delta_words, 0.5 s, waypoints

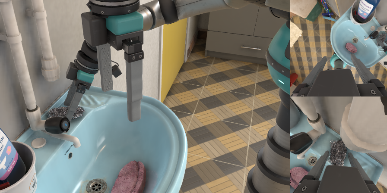R -214 513 692, -44 89 -11, -22 1 97, 64. L -39 266 390, 0 100 0, -51 0 86, 80. Camera 1365, 0 56 83, 100 0 0

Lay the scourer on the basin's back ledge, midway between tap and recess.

R right 28 up 45 away 4 tipaway 0
